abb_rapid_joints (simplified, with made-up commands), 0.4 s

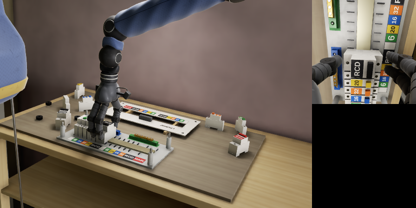R joints 90 42 -121 126 -64 -16 -5, 533 -201 66, -2 1 -100, -100 9 2, 88, tips 0 -56 177, 15 55 178, -15 55 178. Torso joints 873. Base. Camera -533 -772 598, 89 32 -33, 37 -93 8
MoveAbsJ [90.1,41.8,-120.6,125.5,-64.2,-16.2,-5.1], v10, fine, tool0;
g_MoveTo 88.5;
Set_thumb [0.0,-56.3,176.6];
Set_index [15.2,54.6,178.0];
Set_middle [-15.2,54.7,177.8];
Set_torso [872.6];
Set_base [0.0,0.0,0.0];

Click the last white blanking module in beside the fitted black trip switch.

MoveAbsJ [93.2,39.8,-119.3,126.2,-65.9,-12.5,-5.9], v150, fine, tool0;
g_MoveTo 90.4;
Set_thumb [0.0,-56.9,176.2];
Set_index [15.2,55.1,178.0];
Set_middle [-15.2,55.2,177.8];
Set_torso [874.4];
